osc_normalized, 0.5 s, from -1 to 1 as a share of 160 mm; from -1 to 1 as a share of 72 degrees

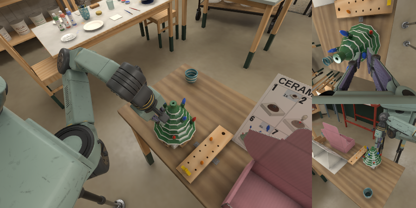R 474 -125 172, 32 -10 -94, -89 30 -34, 16. Base. Camera 217 -320 650, 49 40 -78, 51 -85 -11

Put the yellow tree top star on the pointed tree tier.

[-0.121, -0.056, 0.158, 0.012, 0.030, 0.007, 0.65, 0.000, 0.000, 0.000]
